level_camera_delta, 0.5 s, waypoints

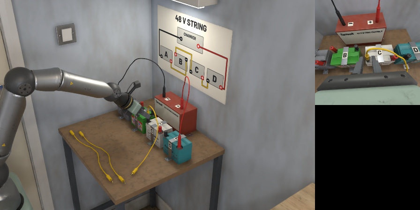R -58 794 1329, 58 71 40, 57 0 -82, 24. Camera 1722, 0 49 87, 100 1 0

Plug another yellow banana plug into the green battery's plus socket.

R473493458476491521500
